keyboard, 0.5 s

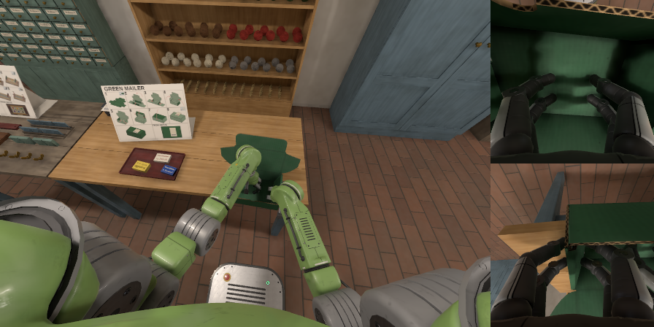R 155 758 349, 7 91 42, -98 -1 18, 22, tips 19 -13 147, 18 25 147, -18 21 146, -18 -13 147. L 11 786 399, 0 100 0, -99 0 11, 51, tips 18 33 146, 18 -34 146, -18 -34 146, -18 33 147. Base. Camera 804, 0 82 57, 100 0 0

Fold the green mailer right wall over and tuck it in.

R> d1 f1 x22 thumb 0 26 -14 index 0 -38 -20 middle 0 -37 -20 ring 0 37 -23 L> z7 index 0 1 1
